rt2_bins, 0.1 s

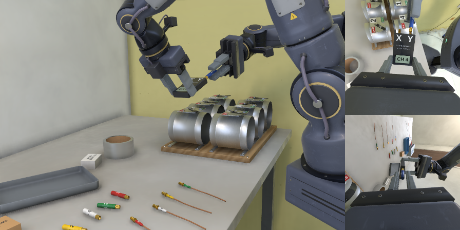R 419 231 253, -36 85 -37, -28 28 92, 19. L 389 340 217, 18 -57 -80, -93 -37 6, 53. Camera -397 713 342, 90 -39 -21, -41 -91 -3

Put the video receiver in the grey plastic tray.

0 128 128 128 141 92 141 212 128 128 128 128 128 128 155
